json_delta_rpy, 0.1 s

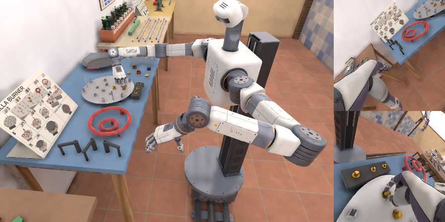R 607 -328 51, 0 0 -100, -27 96 0, 0, tips 6 37 125, 23 56 125, 7 45 69, -10 42 62, -21 41 56. L 420 410 223, 0 0 -100, -94 34 0, 96, tips 15 12 123, 21 -106 124, 4 -106 125, -13 -107 122, -28 -104 102. Base. Camera 489 931 819, -11 -77 -63, -99 14 -1

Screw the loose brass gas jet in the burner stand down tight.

{"right": {"thumb": {"thumb_x": 1.6, "thumb_y": 0.5, "thumb_z": 0.2}}}
